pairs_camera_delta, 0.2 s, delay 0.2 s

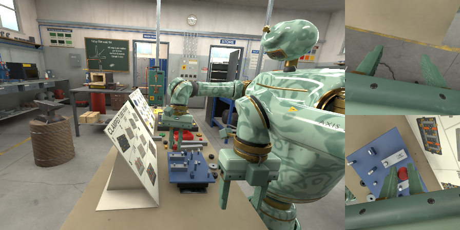R 10 116 593, -9 99 8, -98 -10 17, 19. L 153 196 356, -5 96 26, 100 3 8, 69. Base. Camera 1264, 5 -96 -27

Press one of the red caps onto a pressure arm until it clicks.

R: position x=+0 y=+37 z=-12 rotation rx=-0.4 ry=-0.1 rz=+0.3 grip=-19 | L: position x=+0 y=+0 z=+0 rotation rx=-0.3 ry=+0.0 rz=-0.1 | base forward=+0 left=+0 turn_left=+0.0
